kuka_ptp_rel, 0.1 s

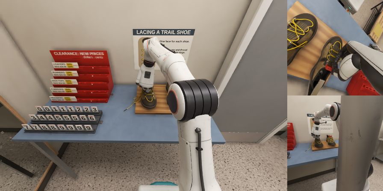R joints -12 27 66 -22 99 163, 715 146 121, 63 10 -77, -78 13 -62, 0, tips 24 58 154, 26 75 156, 9 64 89, -14 60 80, -31 59 73. Torso joints 310. Base. Camera 28 158 587, 78 1 -63, 2 -100 0

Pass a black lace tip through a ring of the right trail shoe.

PTP_REL {A1 0.02, A2 0.15, A3 -0.22, A4 -0.05, A5 0.10, A6 -0.06}
